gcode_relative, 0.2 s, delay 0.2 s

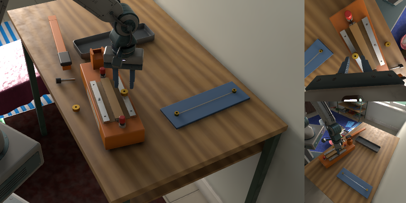R 452 -224 116, 0 0 -100, -46 89 0, 35. Base. Camera -327 -757 909, 64 36 -68, 52 -86 4

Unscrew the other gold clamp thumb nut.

G91 G1 X0.0 Y-0.3 Z-10.8
